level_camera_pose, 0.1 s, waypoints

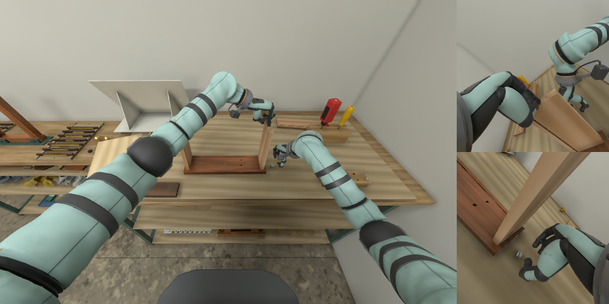R 207 520 440, -10 99 -6, -14 5 99, 15, tips 14 20 90, 14 59 92, 5 36 62. L 141 341 463, 35 94 -3, -93 34 -17, 0, tips 18 -37 68, 14 -43 105, 5 -36 62. Base. Head 0 42. Camera 584, 0 72 69, 100 0 0
R552630360490599494486505599015t500500500i500500500m500500500 L535585366535594497407534483000t500500500i500500500m500500500 B500500500 E500500

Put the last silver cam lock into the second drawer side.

R551633361469594489478505598016m500500499 L535587366533594498407533482000i499497500 B499501500 E501500
